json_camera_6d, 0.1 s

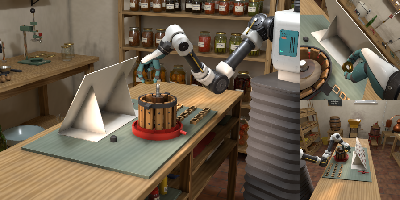R -2 -87 1788, -1 96 29, -98 -7 17, 34, tips 15 23 124, 23 72 125, 6 72 125, -10 42 56, -22 42 51. Base. Camera 639, 0 -96 -29
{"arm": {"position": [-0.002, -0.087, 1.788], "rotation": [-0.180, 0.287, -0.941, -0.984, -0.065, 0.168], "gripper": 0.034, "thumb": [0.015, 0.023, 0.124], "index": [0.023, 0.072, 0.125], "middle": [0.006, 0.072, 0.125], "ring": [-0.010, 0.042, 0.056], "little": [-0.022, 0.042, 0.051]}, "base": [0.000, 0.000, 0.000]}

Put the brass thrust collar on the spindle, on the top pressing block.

{"arm": {"position": [0.008, -0.098, 1.732], "rotation": [-0.076, 0.293, -0.953, -0.997, -0.034, 0.069], "gripper": 0.019, "thumb": [0.016, 0.037, 0.121], "index": [0.023, 0.066, 0.124], "middle": [0.006, 0.065, 0.123], "ring": [-0.010, 0.042, 0.056], "little": [-0.021, 0.041, 0.052]}, "base": [0.000, 0.000, 0.000]}
